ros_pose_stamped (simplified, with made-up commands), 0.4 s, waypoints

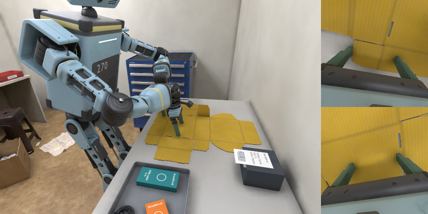R 479 -37 17, 22 0 -98, 0 -100 0, 110. L 365 145 16, 14 -3 -99, 0 -100 3, 110. Base. Camera 595 -810 518, -24 87 -44, 97 25 -5
right_pose: {position: {x: 0.4793, y: -0.0369, z: 0.0166}, orientation: {x: 0.994, y: 0.002, z: 0.109, w: 0.000}}
right_gripper: {position: 0.1099}
left_pose: {position: {x: 0.3649, y: 0.1445, z: 0.0163}, orientation: {x: 0.998, y: 0.001, z: 0.069, w: 0.015}}
left_gripper: {position: 0.1100}
base: {forward: 0.0000, left: 0.0000, turn_left: 0.000}

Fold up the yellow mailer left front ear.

right_pose: {position: {x: 0.4786, y: -0.0371, z: 0.0067}, orientation: {x: 0.994, y: 0.005, z: 0.107, w: -0.001}}
right_gripper: {position: 0.1100}
left_pose: {position: {x: 0.3668, y: 0.1362, z: 0.0330}, orientation: {x: 0.997, y: -0.003, z: 0.069, w: 0.025}}
base: {forward: 0.0000, left: -0.0002, turn_left: 0.000}
